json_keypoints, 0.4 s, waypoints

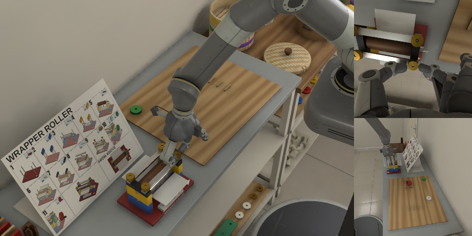R 477 333 139, 6 11 -99, -8 -99 -11, 25, tips 0 -25 158, 30 117 163, 0 23 160, -30 117 163. Base. Camera -48 1265 1397, 34 -61 -71, -88 -47 -2
{"arm": {"points": [470.0, 320.3, 258.2, 478.9, 355.4, 141.6, 475.2, 310.7, 136.6], "thumb": [0.0, -25.5, 157.8], "index": [30.3, 117.1, 162.9], "middle": [0.0, 23.0, 160.1], "ring": [-30.3, 117.0, 163.1]}, "base": [0.0, 0.0, 0.000]}

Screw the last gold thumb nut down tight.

{"arm": {"points": [469.0, 320.8, 259.1, 477.9, 352.3, 142.1, 474.4, 314.2, 137.9], "thumb": [0.0, -21.3, 157.7], "index": [30.3, 124.2, 157.5], "middle": [0.0, 18.6, 160.3], "ring": [-30.3, 124.4, 156.7]}}
